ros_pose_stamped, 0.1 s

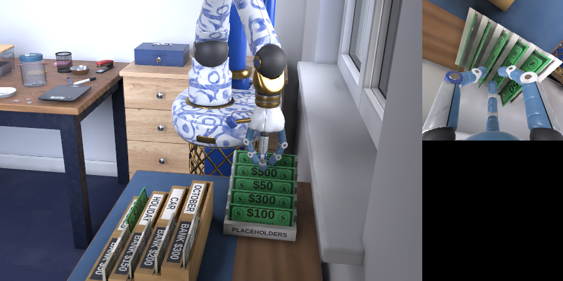R 423 246 152, -1 0 -100, -100 -9 1, 24, tips 0 -20 146, 17 10 146, -17 10 147. Base. Camera 1454 405 650, -88 -25 -39, -28 96 1
pose: {position: {x: 0.4232, y: 0.2455, z: 0.1521}, orientation: {x: 0.740, y: -0.673, z: -0.001, w: 0.004}}
gripper: {position: 0.0242}
thumb: {thumb_x: 0.0000, thumb_y: -0.0204, thumb_z: 0.1462}
index: {index_x: 0.0173, index_y: 0.0099, index_z: 0.1464}
middle: {middle_x: -0.0173, middle_y: 0.0099, middle_z: 0.1465}
base: {forward: 0.0000, left: 0.0000, turn_left: 0.000}

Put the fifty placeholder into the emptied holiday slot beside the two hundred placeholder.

pose: {position: {x: 0.4212, y: 0.2487, z: 0.1426}, orientation: {x: 0.754, y: -0.656, z: -0.001, w: 0.004}}
gripper: {position: 0.0250}
thumb: {thumb_x: 0.0000, thumb_y: -0.0205, thumb_z: 0.1462}
index: {index_x: 0.0173, index_y: 0.0101, index_z: 0.1464}
middle: {middle_x: -0.0173, middle_y: 0.0101, middle_z: 0.1465}
